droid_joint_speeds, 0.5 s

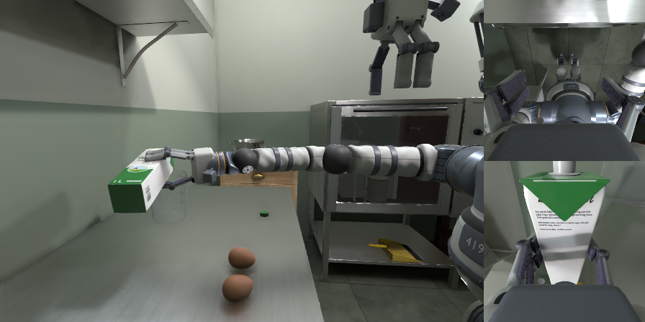R joints 98 9 91 34 -126 -6 115, 764 -71 179, 93 36 -5, 2 -19 -98, 66. L joints 164 4 66 56 -25 -115 52, 279 40 346, 0 0 -100, 0 -100 0, 120. Torso joints 443. Camera 479 507 309, 12 -98 -17, -99 -12 -1

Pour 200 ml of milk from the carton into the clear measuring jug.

[-0.05, 0.00, 0.18, 0.01, -0.05, 0.00, 0.06, 0.48, 0.00, 0.00, 0.00, 0.00, 0.00, 0.00, 0.00, 0.00, 0.000]
